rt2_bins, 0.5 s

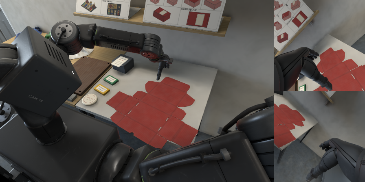R 383 -421 237, 0 0 -100, 100 0 0, 81, tips 13 -10 103, 18 89 104, 3 90 105, -11 90 102, -24 88 86. L 564 -76 299, -3 1 -100, -100 4 3, 81, tips 13 10 103, 18 -89 104, 3 -90 105, -11 -90 102, -24 -88 86. Base. Camera -62 -314 817, 62 38 -69, 46 -89 -8

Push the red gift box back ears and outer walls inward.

0 128 128 128 128 128 128 0 128 128 128 128 128 128 128 128 128 128 128 128 128 128 128 154 184 76 124 158 46 0 128 128 128 128 128 128 128 128 128 128 128 128 128 128 128 128 128 128
